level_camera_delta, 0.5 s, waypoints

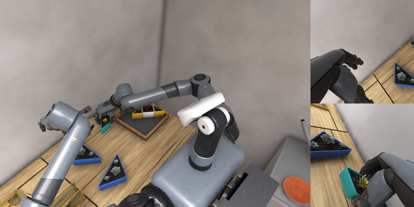R -198 1007 858, 1 100 1, -100 1 0, 43, tips 17 17 123, 26 74 125, 6 77 125, -13 42 58. L -307 767 587, 1 100 0, 73 -1 -68, 96, tips 17 13 122, 29 -106 123, 6 -107 125, -18 -107 121. Base. Camera 1117, 4 71 70, 100 -6 0

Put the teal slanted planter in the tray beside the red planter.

R571491590500566500486t503532492i499485497m500483495r500501499 L500500501500500500500 B500500500
